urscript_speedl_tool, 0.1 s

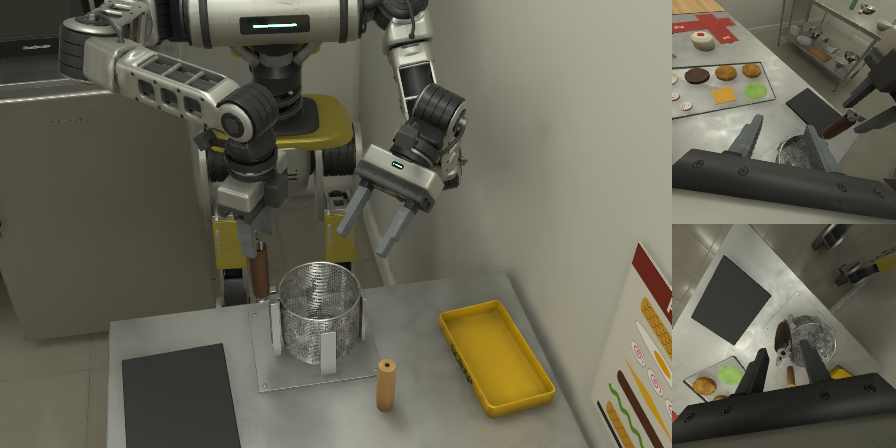R -111 796 892, 0 100 0, 41 0 91, 44. L 39 773 864, -51 58 -64, -78 0 62, 57. Camera 1891, 0 65 76, 100 0 0

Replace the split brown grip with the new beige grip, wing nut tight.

speedl(in_tool([0.000, 0.000, 0.000, 0.00, 0.00, 0.00]), a=5) # right
rq_move(153) # right
speedl(in_tool([0.000, 0.000, 0.000, 0.00, 0.00, 0.00]), a=5) # left
rq_move(123) # left
